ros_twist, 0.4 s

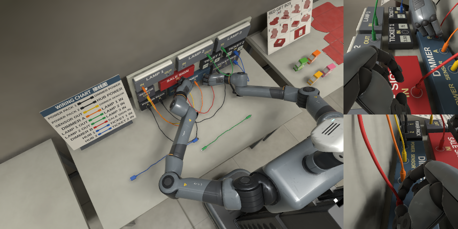R 734 -95 42, 79 7 -61, 9 97 23, 0, tips 17 33 107, 25 56 109, 6 44 69, -13 41 61. L 703 114 187, 80 -1 -60, -14 97 -22, 8, tips 17 -29 107, 25 -64 109, 6 -44 75, -13 -40 66. Base. Camera 122 504 1279, 37 -22 -90, -50 -86 0

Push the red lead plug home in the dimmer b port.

right_twist: {linear: {x: 0.001, y: 0.004, z: 0.003}, angular: {x: 0.00, y: 0.00, z: 0.00}}
right_gripper: {position: 0.000}
right_thumb: {thumb_x: 0.000, thumb_y: 0.000, thumb_z: 0.000}
right_index: {index_x: 0.000, index_y: -0.002, index_z: -0.002}
right_middle: {middle_x: 0.000, middle_y: 0.000, middle_z: -0.006}
right_ring: {ring_x: 0.000, ring_y: 0.003, ring_z: -0.007}
left_twist: {linear: {x: 0.000, y: 0.000, z: 0.000}, angular: {x: 0.00, y: 0.00, z: 0.00}}
left_gripper: {position: 0.008}
left_thumb: {thumb_x: 0.000, thumb_y: 0.000, thumb_z: 0.000}
left_index: {index_x: 0.000, index_y: 0.000, index_z: 0.000}
left_middle: {middle_x: 0.000, middle_y: 0.000, middle_z: 0.000}
left_ring: {ring_x: 0.000, ring_y: 0.000, ring_z: 0.000}
cmd_vel: {linear: {x: 0.000, y: 0.000}, angular: {z: 0.000}}
